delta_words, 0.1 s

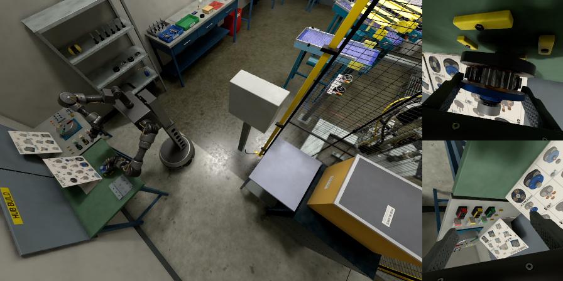R -1243 1144 634, -69 71 -15, 2 -20 -98, 110. L -1198 1316 360, -85 43 -30, 33 0 -94, 87. Base. Camera 2245, -8 90 43, 100 9 0

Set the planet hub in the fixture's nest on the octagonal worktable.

R right 1 up 1 away 1 tipaway 0 L right 2 up 8 away 1 tipaway 0 close 21 B500500500
